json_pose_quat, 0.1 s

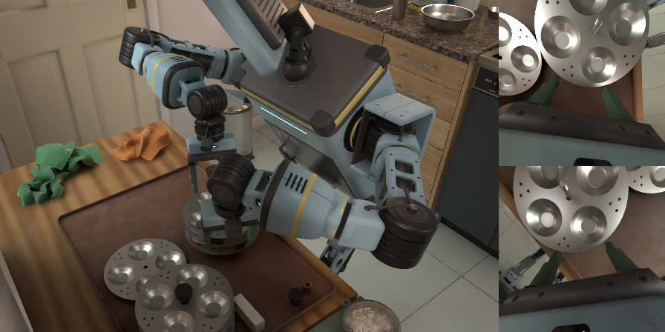R 402 0 84, 11 22 -97, 89 -45 0, 85. L 486 165 83, -12 -23 -96, -89 46 1, 82. Base. Camera 911 746 796, -52 -62 -59, -77 64 0
{"right": {"position": [0.402, 0.000, 0.084], "rotation": [0.066, -0.845, -0.520, -0.108], "gripper": 0.085}, "left": {"position": [0.486, 0.165, 0.083], "rotation": [0.114, 0.516, -0.846, 0.067], "gripper": 0.082}, "base": [0.000, 0.000, 0.000]}

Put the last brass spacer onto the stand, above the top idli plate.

{"right": {"position": [0.415, -0.003, 0.103], "rotation": [0.072, -0.842, -0.523, -0.110]}, "left": {"position": [0.487, 0.178, 0.093], "rotation": [0.112, 0.542, -0.830, 0.070], "gripper": 0.078}}
